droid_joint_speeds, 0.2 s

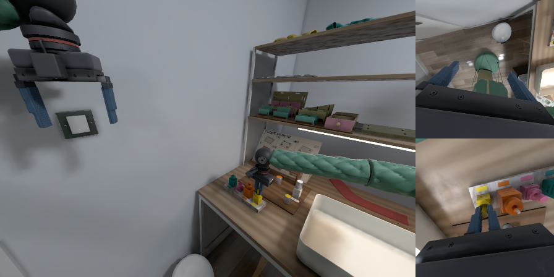R joints 87 75 -93 117 86 -84 -71, 648 -454 100, 0 0 -100, 92 39 0, 14. L joints 130 48 -86 120 -49 104 -101, 500 152 562, 0 0 -100, 0 -100 0, 110. Torso joints 608. Base. Camera 150 -28 627, 90 -26 -35, -27 -96 0

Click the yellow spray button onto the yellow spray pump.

[0.00, 0.01, 0.01, 0.02, 0.00, -0.01, 0.01, 0.93, 0.00, 0.01, 0.00, 0.01, 0.00, 0.00, 0.00, 0.00, 0.002, 0.000, 0.000, 0.00]
